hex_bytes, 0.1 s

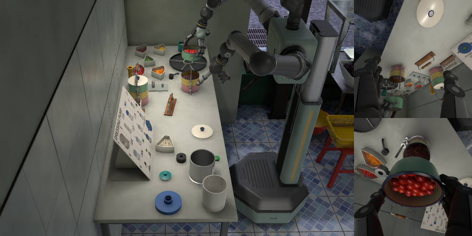R 97 1015 1966, -34 92 -19, 69 10 -72, 111, tips 0 -65 146, 23 61 147, 0 63 146, -23 59 147. L 184 1019 1626, -27 92 28, -86 -10 -51, 126, tips 0 76 145, 23 -74 147, 0 -74 146, -23 -74 147. Base. Camera 2086, 0 62 79, 100 -1 0

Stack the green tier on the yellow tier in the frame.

7FE8138797EF8217E43D6800800800800800800800800800800800800800800800800800800000800800800800800800800800800800800800800800800
